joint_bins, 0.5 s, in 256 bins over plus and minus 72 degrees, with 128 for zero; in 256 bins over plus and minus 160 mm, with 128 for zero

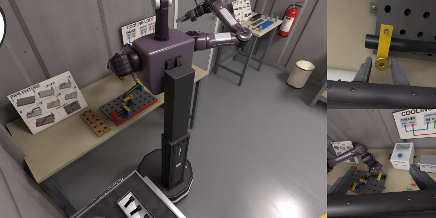R joints 87 125 -59 123 -50 50 -78, 374 -381 566, 62 61 -50, 51 -79 -33, 110. L joints 56 -8 -60 43 -83 -46 140, 505 -62 118, -1 0 -100, -20 98 0, 36. Torso joints 933. Base. Camera -759 553 1126, 58 -41 -70, -57 -82 0

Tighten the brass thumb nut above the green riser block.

128 128 128 128 128 128 128 255 127 129 128 129 128 128 128 1 128 128 128 128
